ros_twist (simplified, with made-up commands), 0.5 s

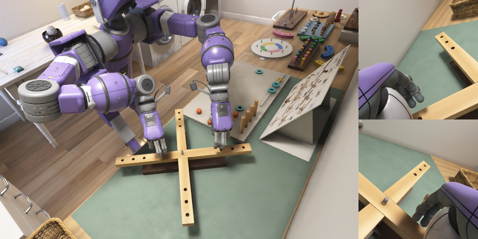R 461 -219 115, 0 1 -100, 76 -65 -1, 45, tips 15 17 124, 24 77 125, 7 77 125, -10 40 66. L 615 -96 128, -7 -5 -100, -71 70 1, 45, tips 15 -17 125, 23 -77 125, 6 -77 125, -10 -40 66. Base. Camera 876 -542 736, -49 52 -70, 79 61 -10

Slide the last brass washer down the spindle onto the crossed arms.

right_twist: {linear: {x: 0.073, y: 0.221, z: 0.020}, angular: {x: -0.01, y: 0.00, z: 0.73}}
right_gripper: {position: 0.045}
right_thumb: {thumb_x: 0.000, thumb_y: 0.000, thumb_z: 0.000}
right_index: {index_x: 0.000, index_y: 0.000, index_z: 0.000}
right_middle: {middle_x: 0.000, middle_y: 0.000, middle_z: 0.000}
right_ring: {ring_x: 0.000, ring_y: 0.000, ring_z: 0.000}
left_twist: {linear: {x: 0.009, y: 0.214, z: 0.011}, angular: {x: 0.02, y: -0.02, z: 0.45}}
left_gripper: {position: 0.044}
left_thumb: {thumb_x: 0.000, thumb_y: 0.000, thumb_z: 0.000}
left_index: {index_x: 0.000, index_y: 0.000, index_z: 0.000}
left_middle: {middle_x: 0.000, middle_y: 0.000, middle_z: 0.000}
left_ring: {ring_x: 0.000, ring_y: 0.000, ring_z: 0.000}
cmd_vel: {linear: {x: 0.000, y: 0.000}, angular: {z: 0.000}}
